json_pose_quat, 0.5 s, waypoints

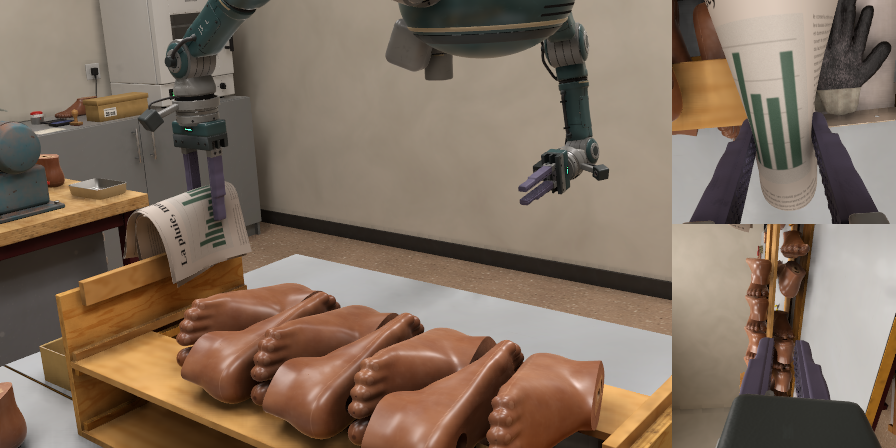R 20 -158 177, 1 99 -17, 0 -17 -99, 16. L 212 456 267, 0 -1 -100, 100 1 0, 40. Camera -797 1253 585, 66 -70 -27, -74 -67 -7
{"right": {"position": [0.020, -0.158, 0.177], "rotation": [0.644, -0.765, 0.003, -0.002], "gripper": 0.016}, "left": {"position": [0.212, 0.456, 0.267], "rotation": [0.004, 0.702, 0.712, -0.002], "gripper": 0.040}}

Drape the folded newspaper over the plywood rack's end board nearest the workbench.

{"right": {"position": [0.019, -0.158, 0.177], "rotation": [0.644, -0.765, 0.002, -0.003]}, "left": {"position": [0.211, 0.480, 0.263], "rotation": [0.001, 0.703, 0.712, 0.000], "gripper": 0.039}}
